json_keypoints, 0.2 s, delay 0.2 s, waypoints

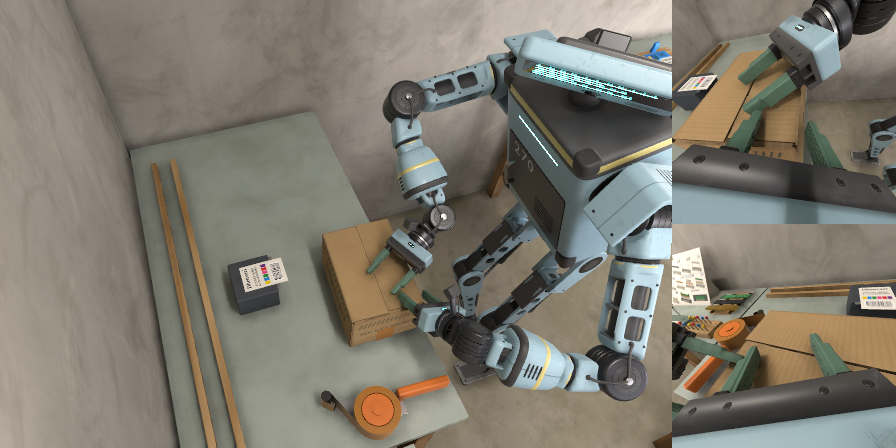R 530 111 150, 83 43 -35, 47 -88 1, 70. L 469 169 136, 20 -87 -45, -93 -2 -37, 61. Base. Camera 857 687 1211, -20 -58 -79, -96 29 3
{"right": {"points": [430.5, 59.0, 192.1, 509.0, 150.7, 149.3, 551.0, 71.3, 150.3]}, "left": {"points": [444.5, 273.7, 190.4, 430.8, 168.4, 121.2, 506.3, 170.3, 151.1]}, "base": [0.0, 0.0, 0.000]}

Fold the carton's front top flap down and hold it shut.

{"right": {"points": [434.1, 60.0, 183.8, 512.1, 151.4, 139.4, 553.7, 71.8, 139.5]}, "left": {"points": [444.6, 275.6, 184.6, 429.4, 171.7, 114.2, 504.5, 172.9, 141.6]}, "base": [0.5, 0.3, 0.000]}
